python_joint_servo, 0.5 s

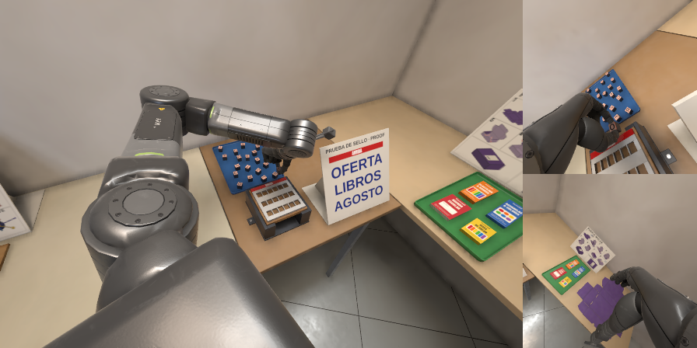R joints 133 21 -83 42 -93 100 -159, 539 -216 646, 0 0 -100, 100 0 0, 96, tips 15 -12 123, 21 106 124, 4 106 125, -13 107 122, -28 104 102. L joints 74 71 -87 118 48 -103 124, 388 415 135, 1 0 -100, -24 -97 0, 5, tips 15 -34 124, 16 -61 125, 7 -45 63, -10 -42 56, -22 -42 51. Torso joints 382. Base. Head 52 47. Camera 41 65 624, 42 54 -73, 79 -61 0
right.servo_j([2.319, 0.369, -1.441, 0.740, -1.631, 1.752, -2.769])
right.gripper.move(0.096)
right.move_thumb(0.015, -0.012, 0.123)
right.move_index(0.021, 0.106, 0.124)
right.move_middle(0.004, 0.106, 0.125)
right.move_ring(-0.013, 0.107, 0.122)
right.move_little(-0.028, 0.104, 0.102)
left.servo_j([1.286, 1.234, -1.519, 2.067, 0.841, -1.792, 2.158])
left.gripper.move(0.005)
left.move_thumb(0.015, -0.034, 0.124)
left.move_index(0.016, -0.061, 0.125)
left.move_middle(0.007, -0.045, 0.063)
left.move_ring(-0.010, -0.042, 0.056)
left.move_little(-0.022, -0.042, 0.051)
torso.move(0.382)
base.move(0.000, 0.000, 0.000)
head.move(0.912, 0.812)

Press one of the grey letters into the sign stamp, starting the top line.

right.servo_j([2.320, 0.369, -1.441, 0.743, -1.631, 1.753, -2.767])
left.servo_j([1.267, 1.141, -1.531, 2.087, 0.856, -1.859, 2.263])
left.gripper.move(0.000)
left.move_thumb(0.016, -0.046, 0.120)
left.move_index(0.017, -0.049, 0.121)
left.move_ring(-0.010, -0.042, 0.057)
left.move_little(-0.022, -0.042, 0.050)
